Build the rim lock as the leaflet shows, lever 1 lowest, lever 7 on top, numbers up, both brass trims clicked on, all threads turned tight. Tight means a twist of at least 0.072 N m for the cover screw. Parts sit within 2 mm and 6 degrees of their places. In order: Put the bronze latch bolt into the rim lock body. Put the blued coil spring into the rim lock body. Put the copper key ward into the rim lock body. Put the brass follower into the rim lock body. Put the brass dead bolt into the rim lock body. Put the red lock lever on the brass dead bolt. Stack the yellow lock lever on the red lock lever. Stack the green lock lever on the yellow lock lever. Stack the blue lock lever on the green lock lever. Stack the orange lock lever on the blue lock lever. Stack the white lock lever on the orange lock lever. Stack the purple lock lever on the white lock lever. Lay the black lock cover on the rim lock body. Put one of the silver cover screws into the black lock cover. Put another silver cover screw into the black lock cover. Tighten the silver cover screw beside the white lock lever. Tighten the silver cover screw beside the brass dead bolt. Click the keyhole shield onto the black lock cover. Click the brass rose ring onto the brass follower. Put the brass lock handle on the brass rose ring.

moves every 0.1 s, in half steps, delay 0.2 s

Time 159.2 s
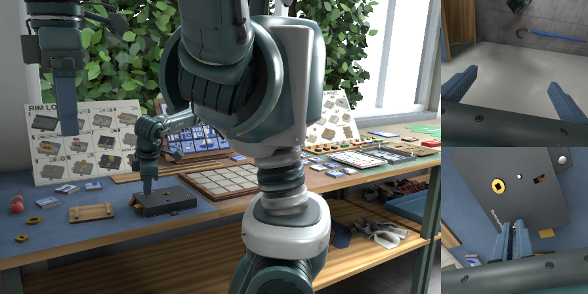C514 R448603503487593534525536410008e492546550 L447527376500600500544500410110e495462320

hold
hold
hold
R500500500496500498500
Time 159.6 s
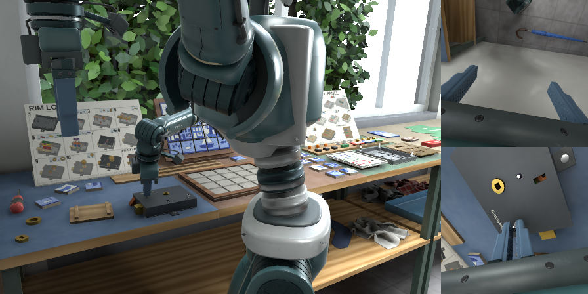C514 R448604503487593535525537411008e490545550 L447527376500600500544500410110e495462320

R500502500493500497500
R500502500489500495500
R500500500489500495500
R500500500488500497500
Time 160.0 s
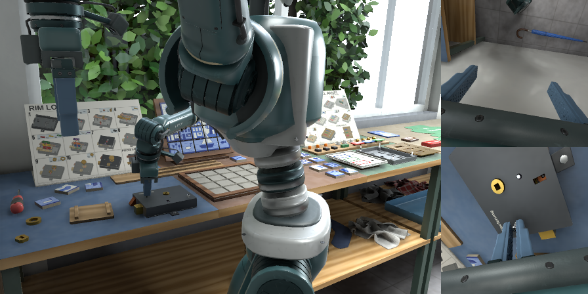C514 R448604503489595531526532409008e492544551 L447527376500600500544500410110e495462320

R500502500488500497500
R500502500491500496500
R502500501491500496500
R500500500488500497500
